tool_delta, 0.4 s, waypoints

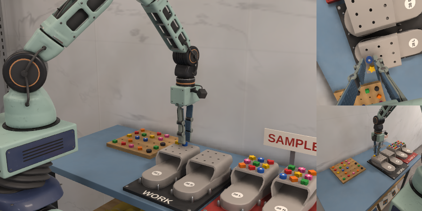R 89 417 1181, 0 100 -1, -61 -1 -79, 24. Base. Camera 536, 0 25 97, 100 1 0

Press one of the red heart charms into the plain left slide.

R339495510500500499509 B500500500
